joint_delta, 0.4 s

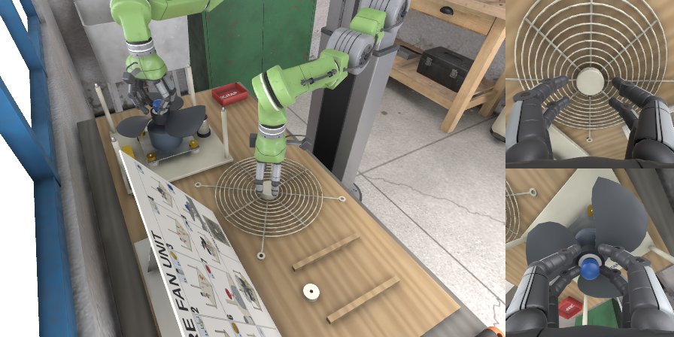R joints -18 55 20 21 140 119 -155, 671 -10 166, 0 0 -100, 68 -73 0, 24, tips 18 -20 147, 18 20 147, -18 21 147, -18 -21 147. L joints 13 -6 62 44 136 126 -11, 520 300 61, -1 -1 -100, 69 73 -1, 63, tips 18 39 147, 18 -39 147, -18 -40 147, -18 39 146. Torso joints 759. Base. Camera 877 728 630, -42 -59 -69, -82 58 1

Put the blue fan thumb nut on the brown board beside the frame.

R499507510491490516490501t500500500i500500500m500492498r500509498 L500500500500500500500499t500501500i500500500m500500500r500500500 B500500500
